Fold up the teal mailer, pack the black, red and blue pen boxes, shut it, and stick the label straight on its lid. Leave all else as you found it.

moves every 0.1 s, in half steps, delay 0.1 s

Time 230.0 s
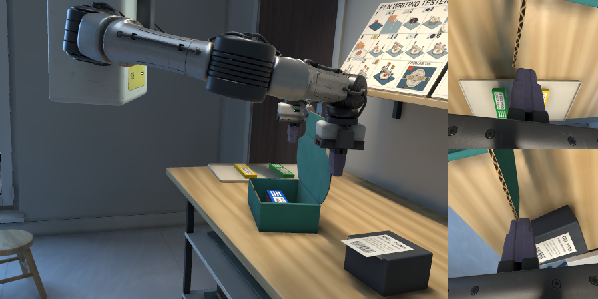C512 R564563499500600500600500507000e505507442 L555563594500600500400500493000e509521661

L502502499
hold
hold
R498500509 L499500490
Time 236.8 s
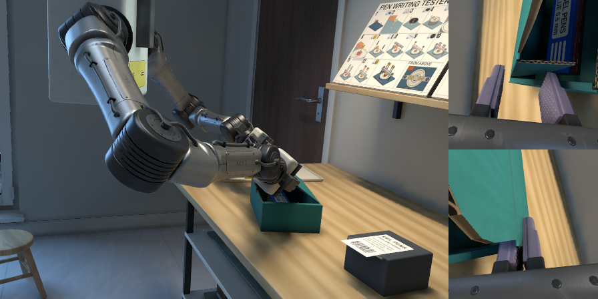C512 R544575522552542574558419505005e471539424 L539577574562542434441580496044e470556675

L489476557522486527500
L488468532522484527500
L487460512522484527500
L484456502522486527500
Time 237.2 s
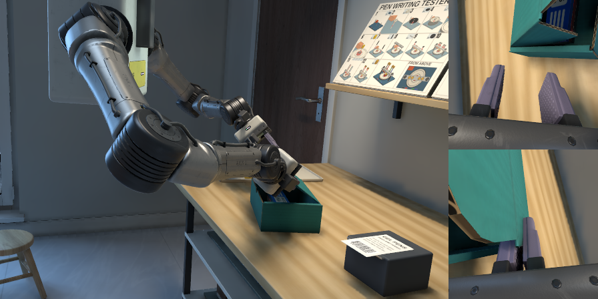C512 R544575522552542574558419505005e471539424 L536571585559563448427568500044e473547682

L484454500523486529500
L485454498523486529518
L487456491522484527500
L491460482522484527500
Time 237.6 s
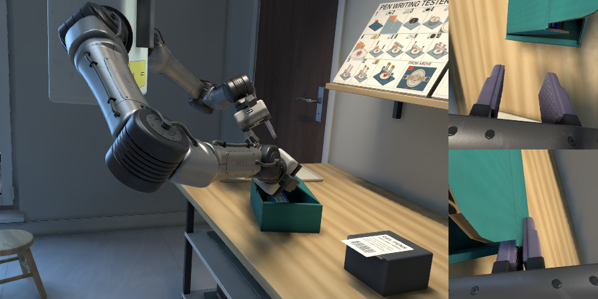C512 R544575522552542574558419505005e471539424 L533562585549580465415553502044e484543677

L494464462523486529500
L498468442523486529500
L501476423521488523500e592472389
L503484408518488520500e591446394
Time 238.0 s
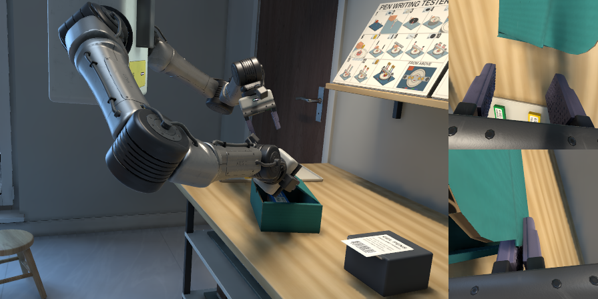C512 R544575522552542574558419505005e471539424 L532555576535592483406535499062e500540662

L506494401516490519500e585426395
L508500396513490517500e574422392
L507504392513492515500e557436384
L504506395510492514500e541450385
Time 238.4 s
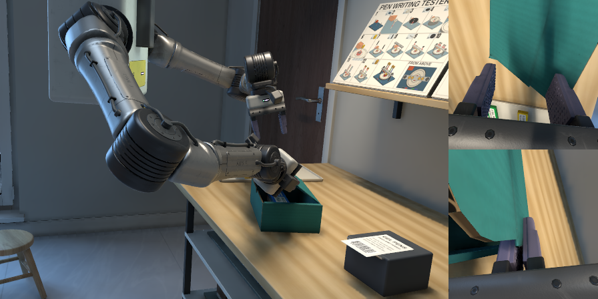C512 R544575522552542575558419505005e471539424 L534554555523597496403523495062e517527640

L496516404507494510500e526466399
L489526422504498505500e511490422
L481544455e498518457
L479558483e492532486
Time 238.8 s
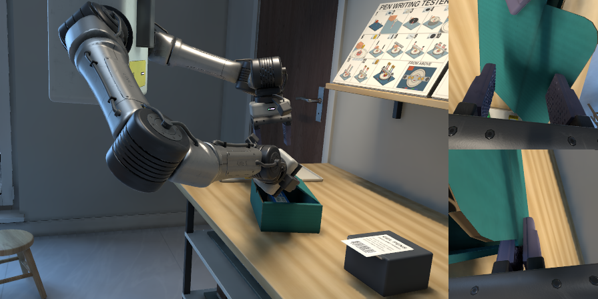C512 R544575522552542575558419505005e471539424 L533558537517598502402517493062e523520619

L485564498
L496566501
L513558501
L523548502499500496487
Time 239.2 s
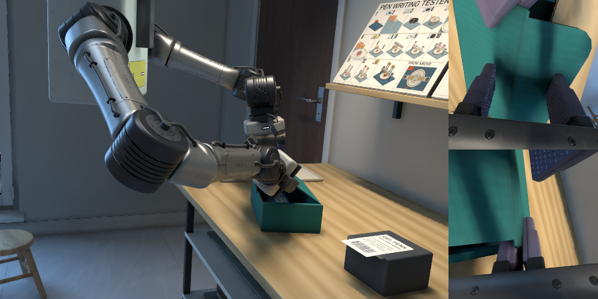C512 R544576522552542574557418506005e471539424 L530570536517599501402517493061e521526617

L519530503501500487500
L513516503502500477475
R498500501504500499500 L507508502501500466500
R496504501505500495500 L507508502502498462470
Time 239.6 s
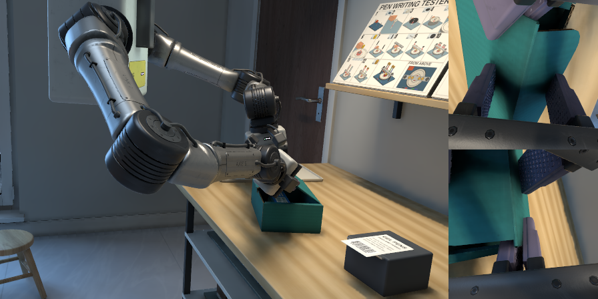C512 R544575522552542574558419506005e471540425 L534574536527596502404527494061e521528617

R492506500504500491500 L502510501504498462500
R492508500503502489500 L498512501502500464500
R494508500505502488500 L494514502502500470500
R498508501504502491519 L494514502502500477500
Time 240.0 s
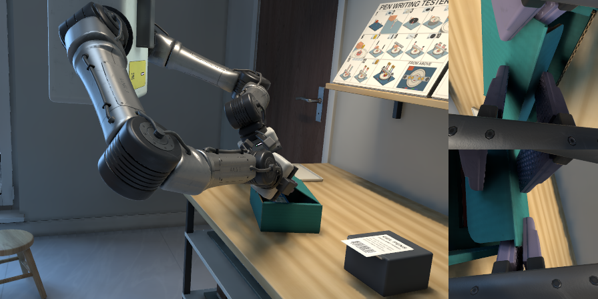C512 R543577522555537575551414505005e468542425 L534576536551586503414551494034e521528615

R500504500504502493500 L496510501501500483500
R500502500 L499506502499500490500
hold
L501504502
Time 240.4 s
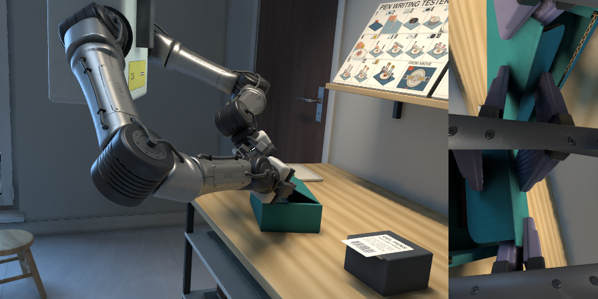C512 R542578522557534575546411504010e466546425 L534577536560580504420560494033e520529614

hold
hold
hold
hold
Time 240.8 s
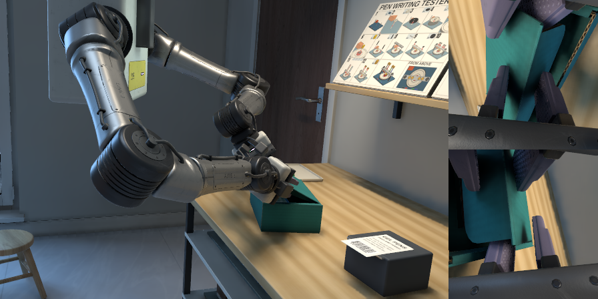C512 R543578522557533575547412503024e465546426 L534578536560580504420560494033e520529614

R497502490
R494502477
R489498461
R487494452
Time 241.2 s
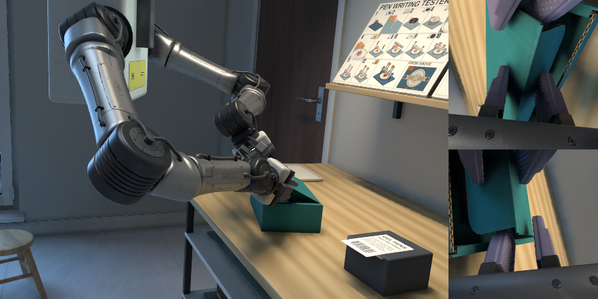C512 R542578519557533575547412503024e465544424 L534577536560580504420560494033e520529614

R485494440 L498504501501500498500
R488490429500500500503 L498508501501500496500
R497482414 L494514500
R504474401499500498500e495396460 L492518500500500500534
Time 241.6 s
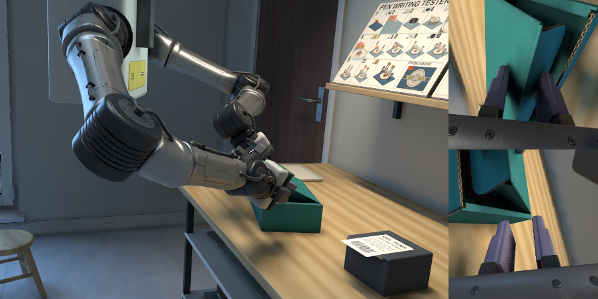C512 R539576506557533575547412503024e461533417 L533578536561579504421562495034e520530614

R512474395498508492500 L492514500499500513500
R513480397494518485503 L491506498497500526500
R516486400492524477500 L487506499497498534500e501498510
R518488400491526475500e435516489 L484510500498500536500
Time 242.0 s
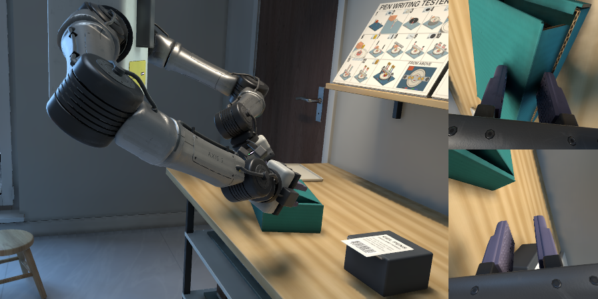C512 R541571485566530569540409502027e455519409 L531581536552585503415552494042e519531614

R521490397492528473500e444514493 L481514499498500538500
R521494398492528473500e453514496 L479518498497500540500
R521502397492528473500 L481522499496500538500
R522506398492528473500 L483526499498500536500
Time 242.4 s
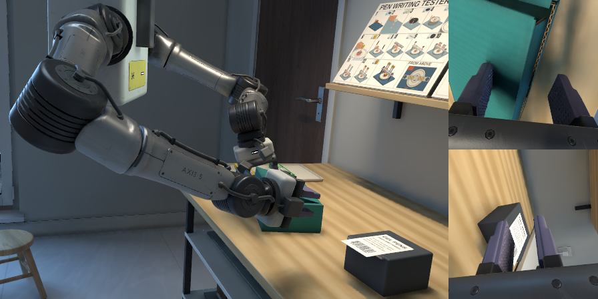C512 R545569464582520554523403501027e443522408 L528583536527596502404527493068e519532616

R527526418494524477500 L489526499498500530500
R534550443495518483500 L496520499498500523500
R539572475497510490500 L502486501499500519500
R538580502 L509444504500500516460
